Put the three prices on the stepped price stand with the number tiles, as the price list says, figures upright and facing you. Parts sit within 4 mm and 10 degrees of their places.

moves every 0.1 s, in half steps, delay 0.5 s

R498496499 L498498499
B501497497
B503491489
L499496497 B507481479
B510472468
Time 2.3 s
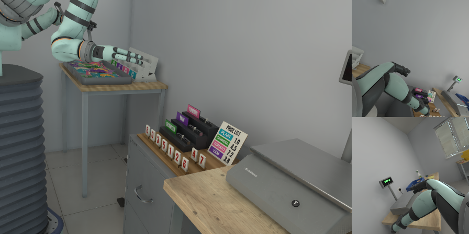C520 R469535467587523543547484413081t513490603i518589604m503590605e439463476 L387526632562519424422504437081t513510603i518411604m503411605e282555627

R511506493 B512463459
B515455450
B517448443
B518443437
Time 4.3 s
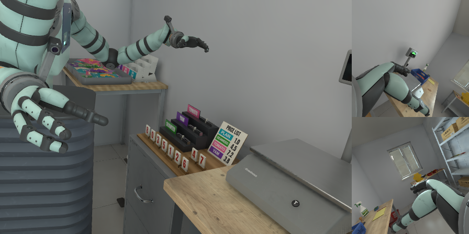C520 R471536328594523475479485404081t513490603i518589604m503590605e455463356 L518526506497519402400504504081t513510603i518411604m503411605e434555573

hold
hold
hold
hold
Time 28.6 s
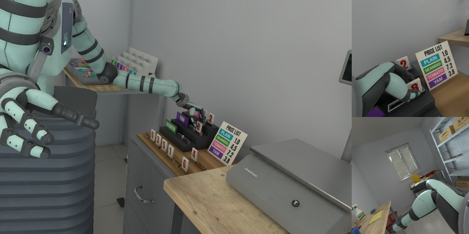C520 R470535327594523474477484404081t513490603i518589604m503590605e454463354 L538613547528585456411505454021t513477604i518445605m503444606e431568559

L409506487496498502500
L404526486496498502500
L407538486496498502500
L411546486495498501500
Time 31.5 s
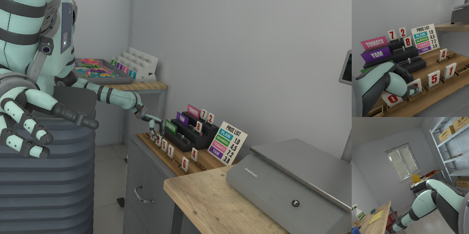C520 R470535327594523474477484404081t513490603i518589604m503590605e454463354 L494629538528584453413500450003t513468604i517453605m504453605e389579553

L530442520
L548444530
L561450538
L569456544
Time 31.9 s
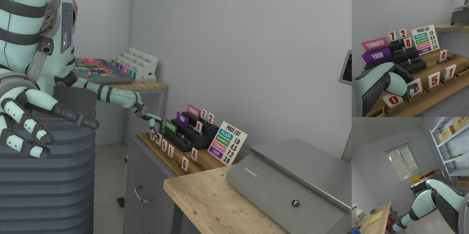C520 R470535327594523474477484404081t513490603i518589604m503590605e454463354 L494625538528584453413500450002t513468604i517453605m503454605e389579554

L571462545
L571468545
L572474544
L565480540500500500500
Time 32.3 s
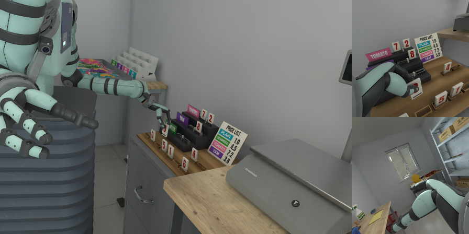C520 R470535327594523474477484404081t513490603i518589604m503590605e454463354 L504614544528584453413500450002t513468604i517453605m503454605e398577560

L554488534
L540496527
L526500519
L511500509
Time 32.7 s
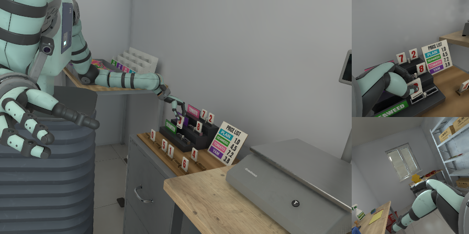C520 R470535327594523474477484404081t513490603i518589604m503590605e454463354 L520608553527583452413500450002t513468604i517453605m503454605e414571566

L501498503
hold
hold
L498498499501504494500
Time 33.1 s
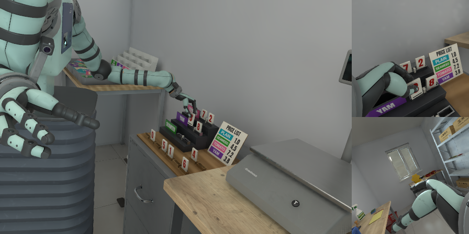C520 R470535327594523474477484404081t513490603i518589604m503590605e454463354 L530607559527583452413499450002t513468604i517453605m503454605e424567567

L498502499503508490500
L497506501503510490500
L497508501503510490500
L497512501
L497514501501502498500t500494498m500503499
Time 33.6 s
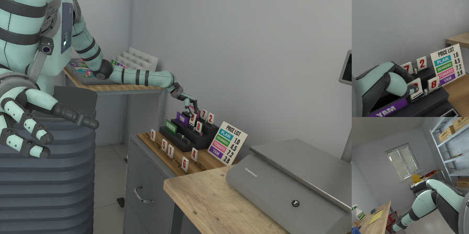C520 R470535327594523474477484404081t513490603i518589604m503590605e454463354 L531607559528583452413501451002t513468604i517453605m503454605e424567567

L498516499t500498499i500501499m500501499
L498514499t500501500i500499500m500499500
L497508501t500501500i500498500
Lt500502500i500498500m500498500
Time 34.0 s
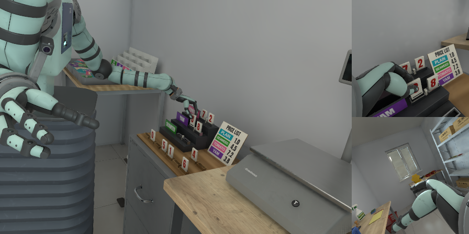C520 R470535327594523474477484404081t513490603i518589604m503590605e454463354 L531609560530583452410508457002t513468604i517453605m503454605e423567567

Lt500502500i500497500m500497500
Lt500506500i500494500m500493500
Lt500507500i500494500m500492500
hold
